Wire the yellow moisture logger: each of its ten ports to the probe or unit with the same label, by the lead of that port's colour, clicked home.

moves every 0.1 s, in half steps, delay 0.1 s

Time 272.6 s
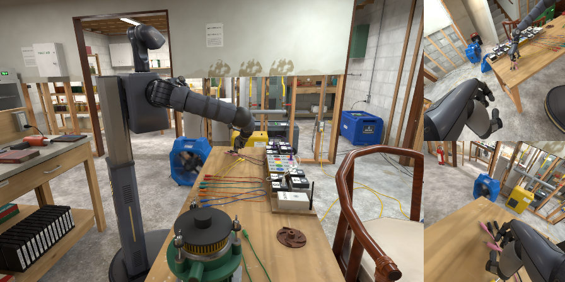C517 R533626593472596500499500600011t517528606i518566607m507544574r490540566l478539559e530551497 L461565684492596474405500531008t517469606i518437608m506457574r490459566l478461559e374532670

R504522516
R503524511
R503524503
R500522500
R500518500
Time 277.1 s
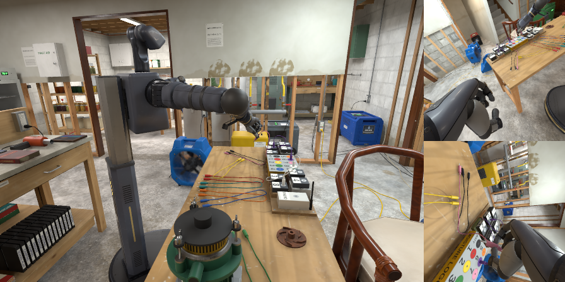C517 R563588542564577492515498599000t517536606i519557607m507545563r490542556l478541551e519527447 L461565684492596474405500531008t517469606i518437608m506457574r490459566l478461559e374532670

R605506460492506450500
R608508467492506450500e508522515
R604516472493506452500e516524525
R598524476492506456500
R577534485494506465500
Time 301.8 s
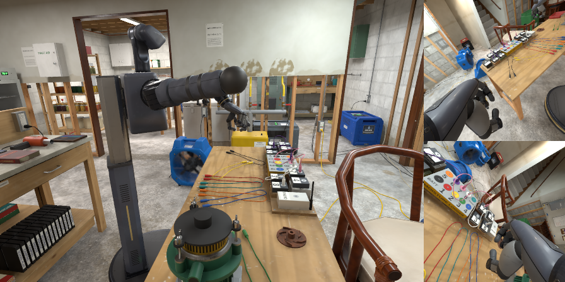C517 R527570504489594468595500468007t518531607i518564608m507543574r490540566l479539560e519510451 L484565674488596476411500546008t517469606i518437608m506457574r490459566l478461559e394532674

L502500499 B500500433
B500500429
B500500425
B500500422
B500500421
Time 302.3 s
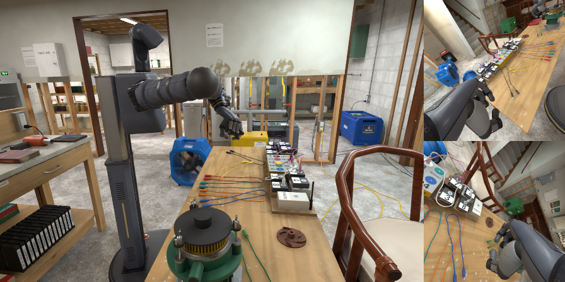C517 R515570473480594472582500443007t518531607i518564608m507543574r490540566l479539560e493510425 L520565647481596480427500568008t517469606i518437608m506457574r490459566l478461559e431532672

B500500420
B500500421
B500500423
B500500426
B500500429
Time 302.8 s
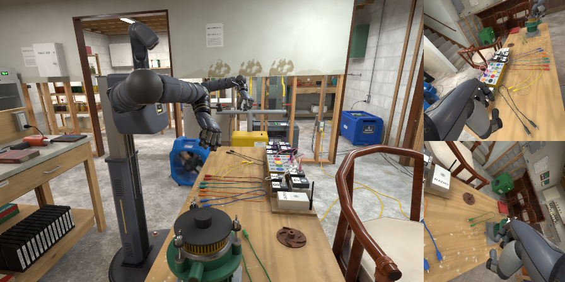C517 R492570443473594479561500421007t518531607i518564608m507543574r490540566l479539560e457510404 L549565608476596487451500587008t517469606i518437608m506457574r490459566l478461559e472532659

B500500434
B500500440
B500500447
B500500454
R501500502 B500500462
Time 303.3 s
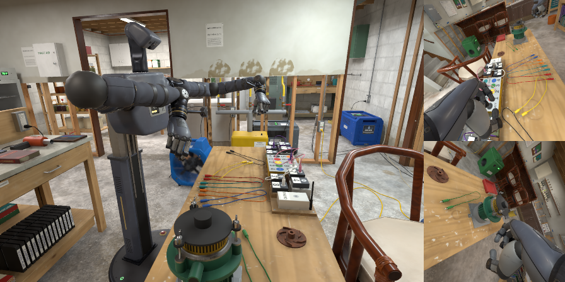C517 R468570426469594486541500409007t518531607i518564608m507543574r490540566l479539560e424510396 L562565573474596493472500596008t517469606i518437608m506457574r490459566l478461559e501532639

L499500504 B500500470
B500500479
B500500489
R501500502500498500500 L499498504
hold
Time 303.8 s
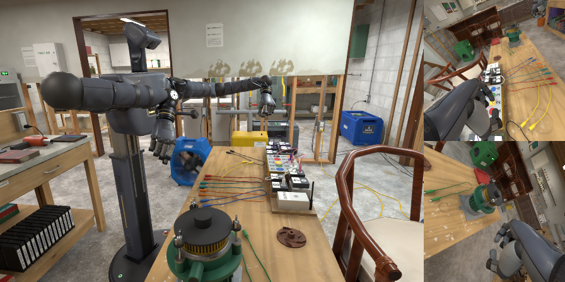C517 R459570421468594489533500406007t518531607i518564608m507543574r490540566l479539560e410510395 L565565560473596495481500598008t517469606i518437608m506457574r490459566l478461559e511532629

L499500502
hold
hold
L493500494t500502500i499498500
L485500485500502500500
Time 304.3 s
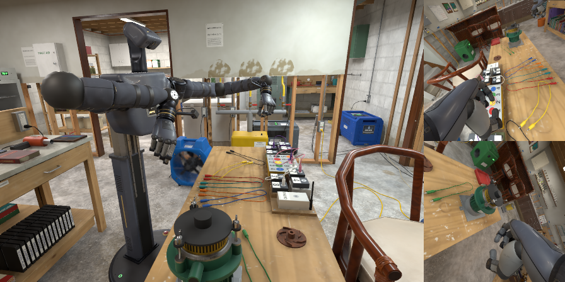C517 R459570422468594489534500406007t518531607i518564608m507543574r490540566l479539560e410510395 L565565561473596495480500598008t517469606i518437608m506457574r490459566l478461559e511532629

L466500467500506500500t500502500
L447498445500510500500
L431498428500514500500
L420502417500516500500
L417510413500516500500
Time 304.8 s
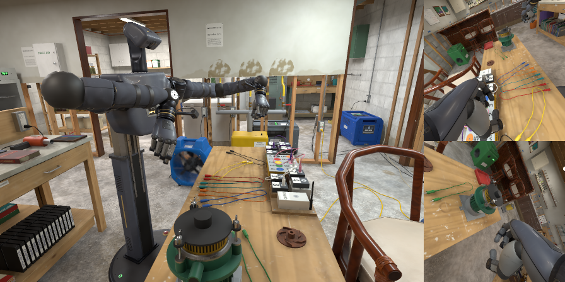C517 R459570422468594488534500406007t518531607i518564608m507543574r490540566l479539560e410510395 L549565544473596498491500600011t517471606i517435608m506457574r490459566l478461559e512534628

L415522413499516502500e520512473
L416546415499516502500
L416564415498516499500
L416578415498516499500
L416586415500516500500
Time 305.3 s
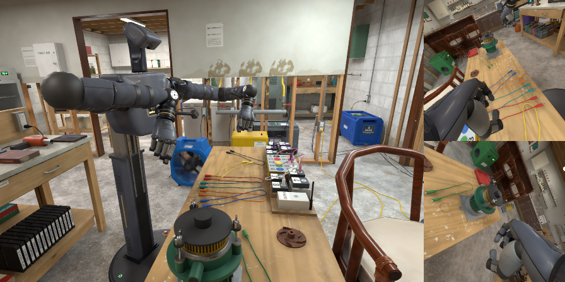C517 R459570422468594488534500406007t518531607i518564608m507543574r490540566l479539560e410510395 L528577523473596502505500600011t517471606i517435608m506457574r490459566l478461559e517539621

L417588413500516500500
L417588413498516499500
L416588415498516499500e513554420
L416588415500514500500
L418588416500514500500
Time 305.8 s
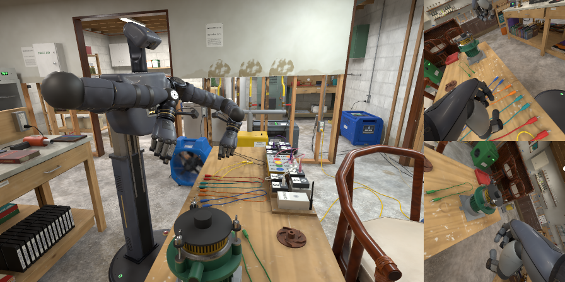C517 R459570422468594488534500406007t518531607i518564608m507543574r490540566l479539560e410510395 L505601499473596506521500598011t517471606i517435608m506457574r490459566l478461559e522554601

L421586421498516499500
L434576433498512499500
L450564450498508499500
L472542473498506499500
L491520489
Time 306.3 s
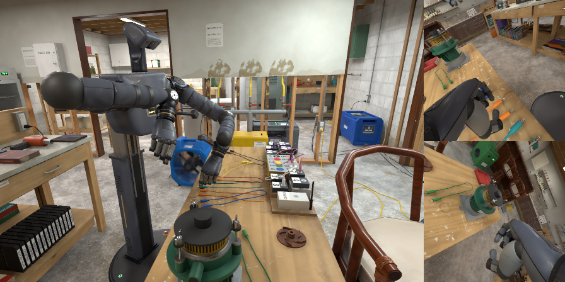C517 R459570422468594489534500406007t518531607i518564608m507543574r490540566l479539560e410510395 L487622481474596509532500595011t517471606i517435608m506457574r490459566l478461559e519569578

L499508498
hold
hold
hold
L501506498
L500512492
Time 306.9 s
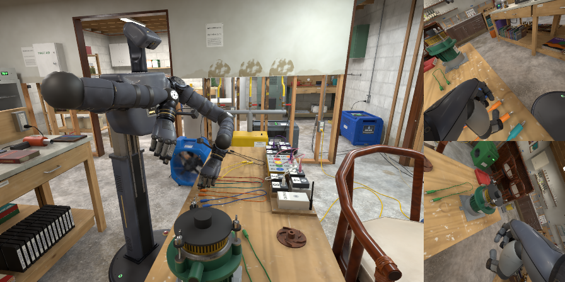C517 R459570422468594489534500406007t518531607i518564608m507543574r490540566l479539560e410510395 L486624480474596509533500595011t517471606i517435608m506457574r490459566l478461559e518571576

L500518485
L500520479502498501500
L499522483
L501522490
L500520494
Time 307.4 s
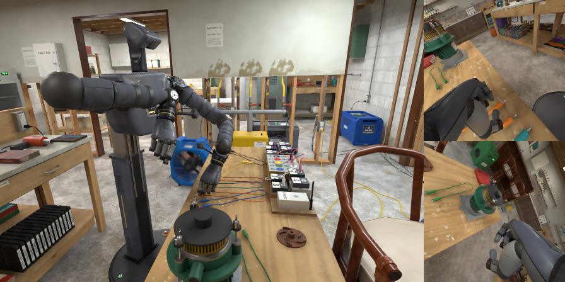C517 R459570422468594489534500406007t518531607i518564608m507543574r490540566l479539560e410510395 L486629476473596509532499595011t517471606i517435608m506457574r490459566l478461559e516573572

L499516496
L496514491e499500489
L494512486
L496510491
L499508498
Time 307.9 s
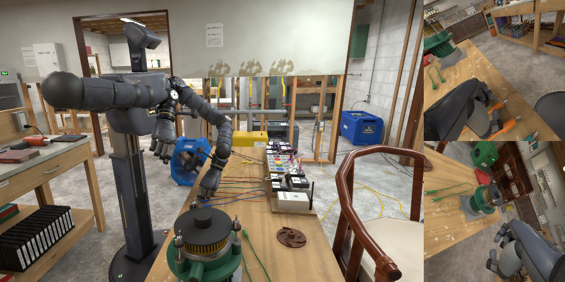C517 R459570422468594488534500406007t518531607i518564608m507543574r490540566l479539560e410510395 L486633473473596509532499595011t517472606i517435608m506457574r490459566l478461559e515574569

L500504500
hold
hold
hold
Lt500495500i500505500
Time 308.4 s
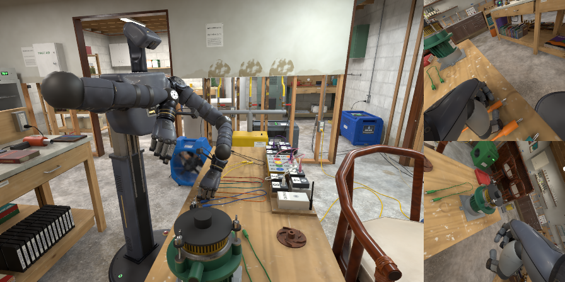C517 R459570422468594488534500406007t518531607i518564608m507543574r490540566l479539560e410510395 L486634473474596509532500595011t517472606i517435608m506457574r490459566l478461559e515575569

hold
Li500505500
Li500505500
Li501505500
Lt500498500i501505500
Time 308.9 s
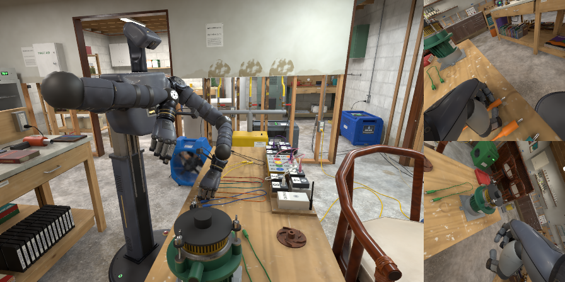C517 R459570422468594488534500406007t518531607i518564608m507543574r490540566l479539560e410510395 L486634473474596509532500595003t517467606i518441608m506457574r490459566l478461559e515575569

Lt501498498i501504497m500500499
Lt501492495i501508494m500500497r500500497l500500498
Lt502486492i502512491l501500497
Li503511493m500500497r500500497
Lt502486494i502513494m500500497r500500497l501499498
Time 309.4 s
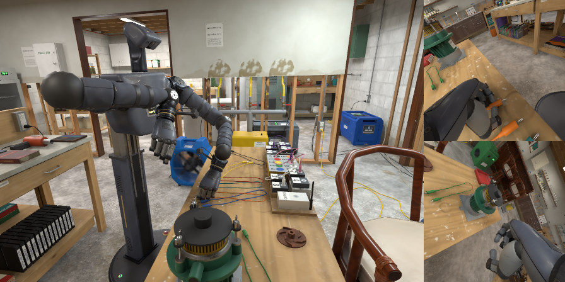C517 R459570422468594488534500406007t518531607i518564608m507543574r490540566l479539560e410510395 L486634473474596509532500595000t517465605i521444606m506457571r490459563l479461557e515575569

Lm500500497r500500497l501500498
Lt502490496i502510496m500500497l500500498
Lm500500497r500500497l500500498
Lt502488494i502511494m500500497l500500498
L500498500t503486493i503513492m500500497r500499497l500499498
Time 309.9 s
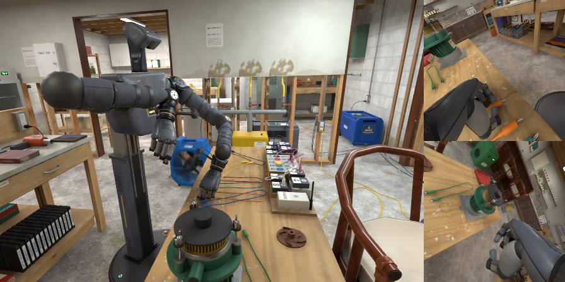C517 R459570422468594488534500406007t518531607i518564608m507543574r490540566l479539560e410510395 L486634473473596509532500595000t517465605i519444607m506457567r490460559l479460554e515575569

L500488500i502513492l500499498
L502466499t503489495i502510494m500499498l500499498
L509432498498498499500t502494497i501506497m500499498r499499498
L520400497494494498500t501495497l500499499
L537378494491486495500m500499499r499499499
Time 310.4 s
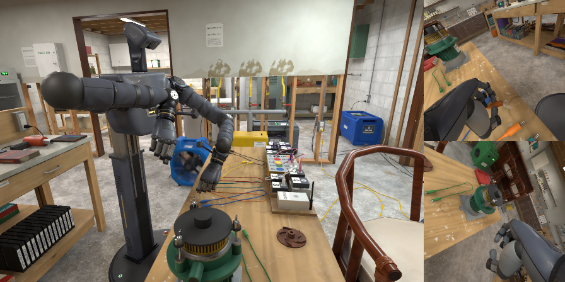C517 R459570422468594489534500406007t518531607i518564608m507543574r490540566l479539560e410510395 L487623473474596508530501595000t517465606i520444608m506456563r490458556l478459551e517572570

L552368494487480494500t502494497r500498500
L559366492481476493500e530446532
L560368492480472490500t502492496i502508495r500499500e527446531
L560368492480472490500t501494497i501506497e522450525
L560370492478474489500t501492496i501508496e519452520
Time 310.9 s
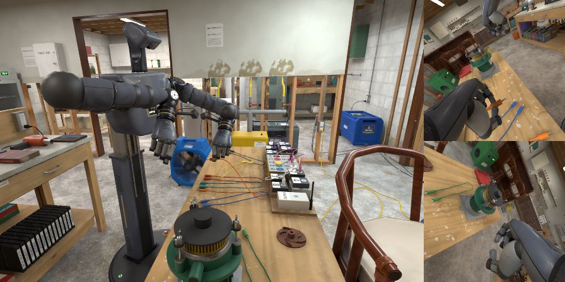C517 R459570422468594489534500406007t518531607i518564608m507543574r490540566l479539560e410510395 L502587470482598487509515598001t518465606i519444608m506455562r490457556l478458551e525558577

L558370494479474488500t501490495i501509495
L552366499481474488500t501489495i502511494
L542362506481474486500
L533362514480476484500t501494497i501506496
L524360519480476484500i501505497
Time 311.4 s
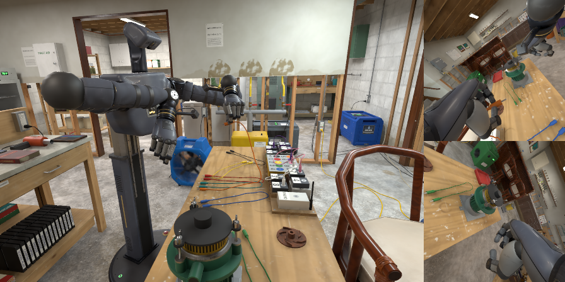C517 R459570422468594489534500406007t518531607i518564608m507543574r490540566l479539560e410510395 L517549469500594466488534593001t517465606i519444608m506455562r490457556l478458551e530544581

L518358524480476484500
L518360524482478484500i501506497e508432502
L518360524482478484500e506428502
L518360524482478482500e502428499
L518360524483480480500
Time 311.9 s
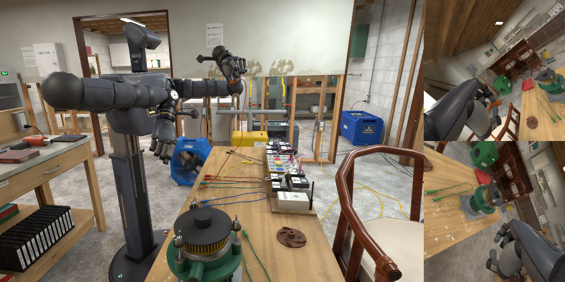C517 R459570422468594489534500406007t518531607i518564608m507543574r490540566l479539560e410510395 L524509476523584451476554581001t518465606i519443608m506455562r490457556l478458551e532527583

L517360521483480480500
L516368523485482481500
L516388530487484482500
L517422542490488485500t501493497i501508496
L517474565494492492500t502491496i502509495
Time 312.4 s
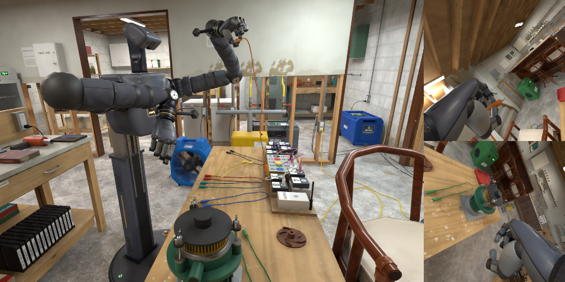C517 R459570422468594489534500406007t518531607i518564608m507543574r490540566l479539560e410510395 L529474483546571446474569568001t518465606i519443608m506455562r490457556l478458551e531509580

L518520590499496496500t502490495i502510494e491526589
L520550610504498495500t501493497i501507496
L519564620510498493500t501493497
L517568621517496490500t502491496i502509496
L516568617525494486500t502489495i502510495
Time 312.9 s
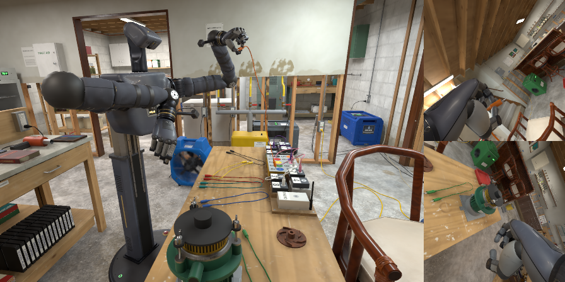C517 R460570422468594489534500406007t518531607i518564608m507543574r490540566l479539560e410510395 L535483511553569451476568569001t518465606i519444607m506455562r490457556l478458551e526516606

L517572613527492485500t502488494i503511494
L521580608527492485500t501487493i502513492
L529594594527492485500t502486493i500514491
L535606579527490485500t503485492i496514491
L539614567527488485500t504486493i500513492e386470563
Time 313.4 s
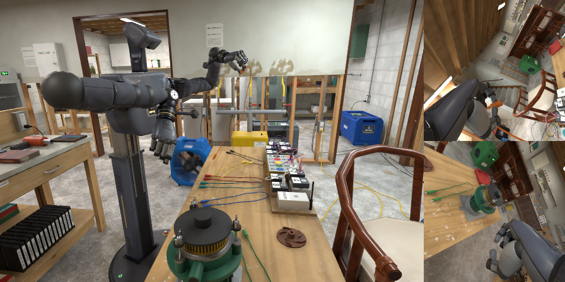C517 R459570422468594489534500406007t518531607i518564608m507543574r490540566l479539560e410510395 L542506541566570473479552583000t517465606i520444608m506455562r490457556l478458551e497521642

L541618560527486485500t503489495i501510494e412472539
L542620556528486483500t502493497i501507497e437474523
L542622558527486485500e461486512
L541620560525486484500t501491496i501508496e479500508
L547616561526486482500t501489495i501510494e497512503
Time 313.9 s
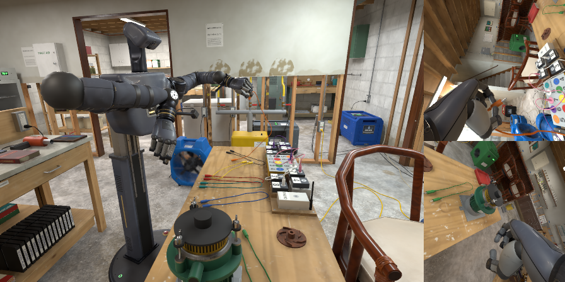C517 R459570422468594489534500406007t518531607i518564608m507543574r490540566l479539560e410510395 L553540558578563499474533591001t519465606i519444609m506455562r490457556l478458551e475514652

L558610560526484482500t501488494i502512493
L575596557525482484500t502486493i503513492
L601568554525482484500t502485492i503514491
L620544551526482482500t502484491i502515489
L627532549526482482500i503515490
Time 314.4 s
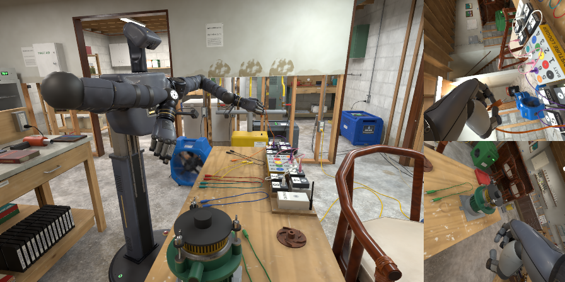C517 R459570422468594488534500406007t518531607i518564608m507543574r490540566l479539560e410510395 L575564576585547525464516592000t518465606i519444608m506455562r490457556l478458551e481520651

L628526547523482484500
L630524548521482483500
L621538543519484485500
L598570537513488489500
L568594526506492493500
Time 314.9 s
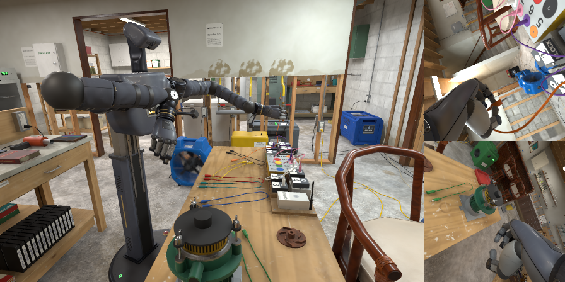C517 R459570422468594488534500406007t518531607i518564608m507543574r490540566l479539560e410510395 L609574589584528546451504587000t518465606i519444608m506455562r490457556l478458551e500529640

L532600511503496497500e537540459
L508584502
L501550498
L498524499t502486492i503514491
L500506500t501490495i502510494
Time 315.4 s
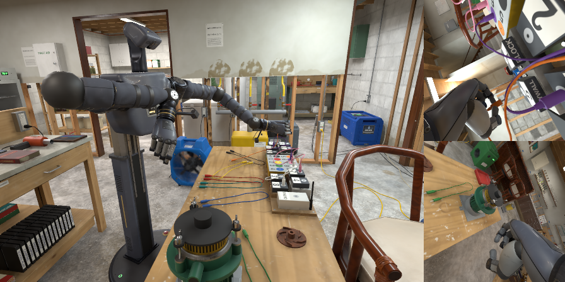C517 R459570422468594488534500406007t518531607i518564608m507543574r490540566l479539560e410510395 L615595592583525549449503586000t518465606i519444608m506455562r490457556l478458551e509540630

Lt501493497i501507496
hold
hold
L498506499
L498516499502500501500
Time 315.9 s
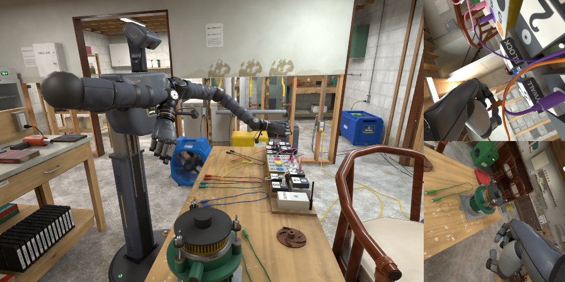C517 R459570422468594488534500406007t518531607i518564608m507543574r490540566l479539560e410510395 L615596592583525549449503586001t518465606i518444609m506455562r490457556l478458551e509540630

L500528500504502501500
L501538498506502502500
L501532498
L500520500501500502500
L500512500
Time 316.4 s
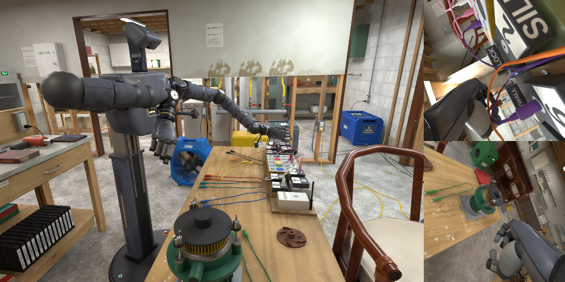C517 R459570422468594488534500406007t518531607i518564608m507543574r490540566l479539560e410510395 L616604592583525549449499586001t518465606i518444609m506455562r490457556l478458551e510543628

L498510499
L498510499
L500510500
hold
Lt501491495i502510494
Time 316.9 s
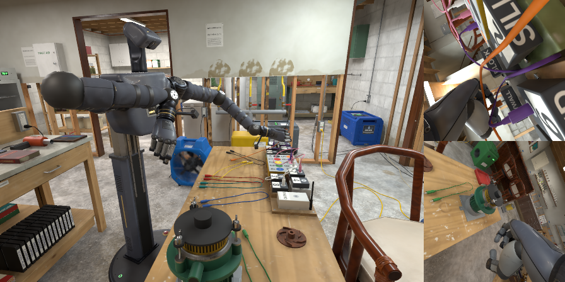C517 R459570422468594488534500406007t518531607i518564608m507543574r490540566l479539560e410510395 L616606592583525549449499586001t517465606i518444609m506455562r490457556l478458551e510545627

Lt501489494i502511493
L500504500t502488494i503512493
Lt502484491i503516489m500500501
L499508502t504476484i506523482
L499512502t504474481i506525479
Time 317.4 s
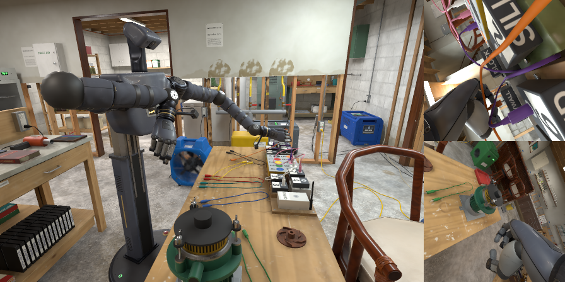C517 R459570422468594489534500406007t518531607i518564608m507543574r490540566l479539560e410510395 L616606592583525549449499586000t517465606i519444608m506455563r490457556l478458551e510545626

L498518501502502501500
L498522501t505474481
L498526501
L496528501t505474481i506526479m500500499
L496530501
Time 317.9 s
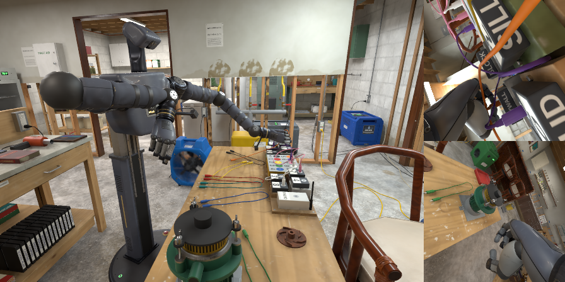C517 R459570422468594489534500406007t518531607i518564608m507543574r490540566l479539560e410510395 L615608592584524549450499586000t515463606i518444609m506455563r490457556l478458551e511546625

L498530501
hold
hold
L499516502
L499508502
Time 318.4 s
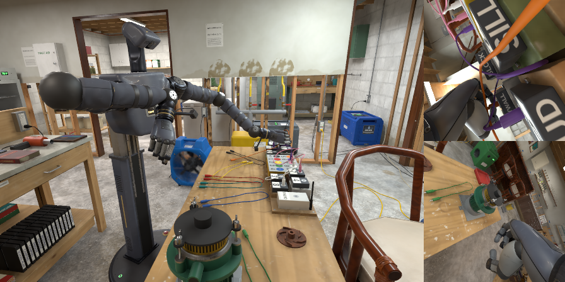C517 R459570422468594489534500406007t518531607i518564608m507543574r490540566l479539560e410510395 L615608592584524549450499586000t514463606i518443609m506455562r490457556l478458551e511547625

L501506502
hold
hold
hold
L499504502
L499500502t505480487i504520485m500501503r500501502l500501501
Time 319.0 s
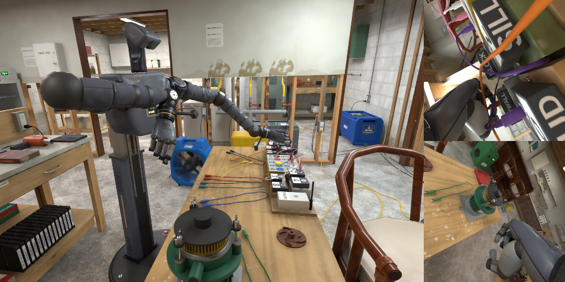C517 R459570422468594489534500406007t518531607i518564608m507543574r490540566l479539560e410510395 L615608592584525549450499586000t515463606i519444609m506455562r490457556l478458551e510546626

Lt503494496i501506494m500502507r500501503l501501503
L499498502t502504501i499495499m500500508r500502508l501503506
L499492502t502506502i499493499m500499507r500501505l501502507
L500482500498500499500t502506502i499494500m500500506
L500476500496498499500t501505500r500500502
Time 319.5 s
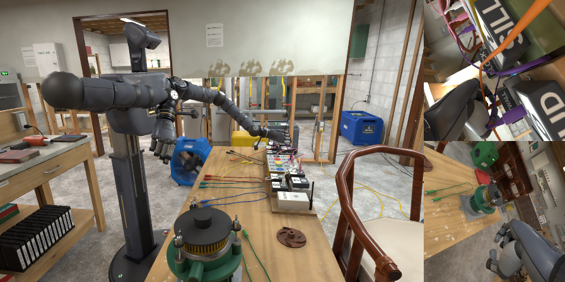C517 R459570422468594488534500406007t518531607i518564608m507543574r490540566l479539560e410510395 L615607592584525549450498587003t517466606i518440608m506456570r490459562l479461557e510545626

L500476500t500501499i500499500m500500502r500500502l500500501
L500486500i500501500m500500501r500500502l500500501
L500496500499500502500
Lt500499500r500501501
Lr500501501
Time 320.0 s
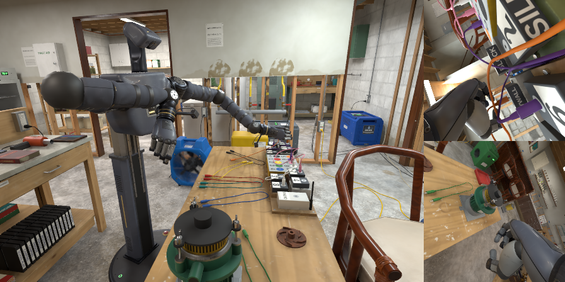C517 R459570422468594488534500406007t518531607i518564608m507543574r490540566l479539560e410510395 L615603592583526549449500586008t518470606i518437608m507456574r490459565l479461560e509543628

Lt500496500i501504500
L498500499t500495500i501505500
Li501505500
Li500505500
Li500505500
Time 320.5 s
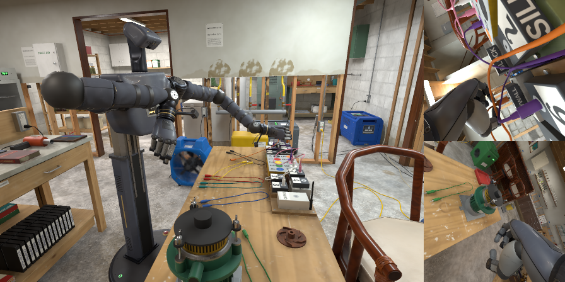C517 R459570422468594488534500406007t518531607i518564608m507543574r490540566l479539560e410510395 L615603592583526549449500586001t518465606i519442608m507457575r490460566l479461560e509543628

Lt499499500i500505500
Lt500498500i501505500
Lt500497500i500500499
Lt501496497i501505496m500500499
Lt502484490i503516489m500500497r500500498l500500498
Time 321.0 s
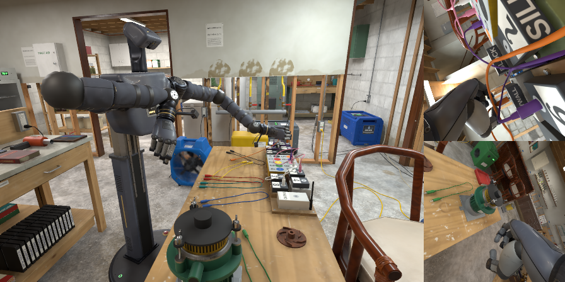C517 R459570422468594489534500406007t518531607i518564608m507543574r490540566l479539560e410510395 L615603592583526549449500586000t518463607i519446609m507457575r490460566l479461560e509543628

Lt503481487i505519487r500500497l501500497
Li504519486m500500497
Li504519486m500500497r500500497l501499497
Lt502485490i504516489m500500497r500500497
Lt501487493i503513492m500500497l501500498
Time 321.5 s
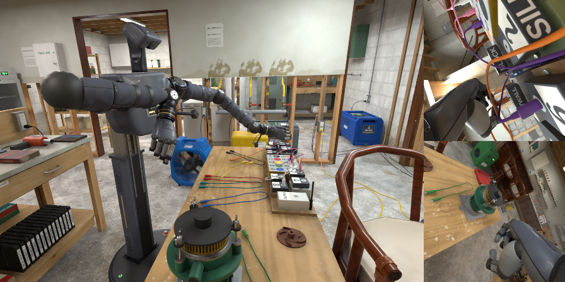C517 R459570422468594489534500406007t518531607i518564608m507543574r490540566l479539560e410510395 L615603592583526549449500586000t518462606i519447608m507456571r490460563l479461557e509543628

Li503513491m500500497r500500497l500500498
Lm500500497l500500498
hold
L500502500i503514491m500500497r500499498l500499498
L500508500
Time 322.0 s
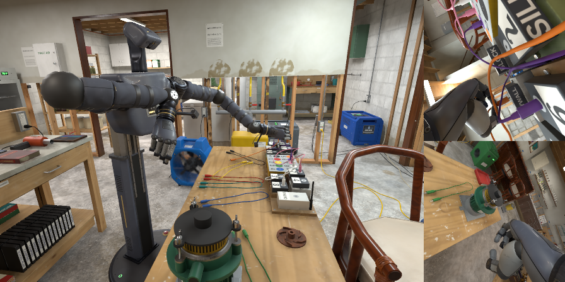C517 R459570422468594489534500406007t518531607i518564608m507543574r490540566l479539560e410510395 L615603592583526549449500586000t518462606i519447608m507456566r490460559l479460553e509543628

L498514501t502485491i504515490m500499498
L498524501t502483489i504517487m500499498r499499499l500499499
L498532501t504480487i505520485
L496536501t505478485i506522482r500499499
L496542501t506476482i506524479r500498499
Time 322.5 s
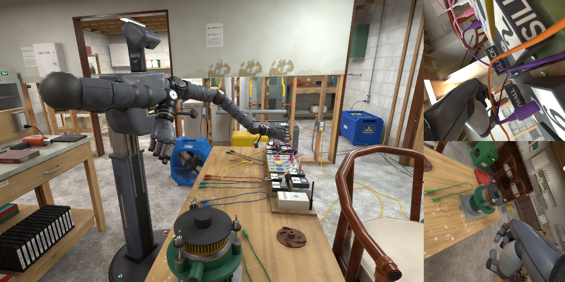C517 R459570422468594489534500406007t518531607i518564608m507543574r490540566l479539560e410510395 L615604592583525549449501586000t516462606i519447609m507455563r490458557l478459551e510545627

Lt506474480i507526476e504506493
L495532503
L499520502501502504500
L502508501
L502504501
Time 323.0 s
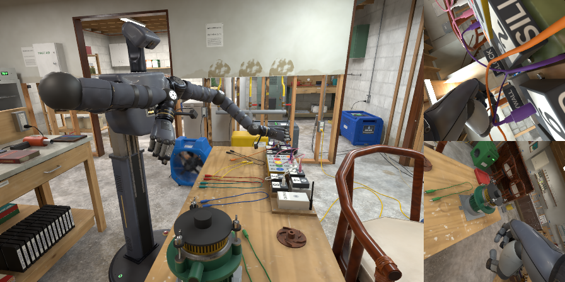C517 R459570421468594489534500406007t518531607i518564608m507543574r490540566l479539560e410510395 L615605592583525549449501586000t515461606i519446609m507455563r490457556l478458551e510544627

hold
hold
hold
hold
L500502500t506476481i507525477m500500501
L500500500t504485490i504515487m500501504r500501502l500500501
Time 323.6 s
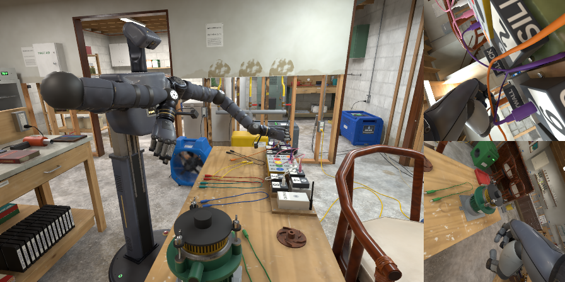C517 R459570422468594489534500406007t518531607i518564608m507543574r490540566l479539560e410510395 L615605592583526549449500586000t516461606i519447609m507455562r490457556l478458551e510544627

L496494499t502500498i500499496m500502508r500502506l500501503
L491486495t501508501i499490498m499501507l501502505
L480464490t501510502i499490499r500501504l500501504
L468440487498500501500t500509501i499491501m500500502r500500502
L453426489493500510500t500503500i500497501m500500502r500500502l500500502
